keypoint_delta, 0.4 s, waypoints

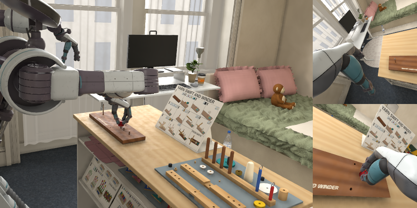R -162 684 1845, 2 100 1, 96 -2 28, 8, tips 22 41 153, 34 68 155, 9 70 153. L -502 373 2027, 0 100 0, -38 0 -93, 119, tips 21 14 152, 30 -130 154, 6 -130 154. Base. Camera 755, 2 29 96, 100 -7 0

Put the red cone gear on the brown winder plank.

R500511500507499502492499498t500507499i500496499m499499500 L500500500500500500499501500 B500500500
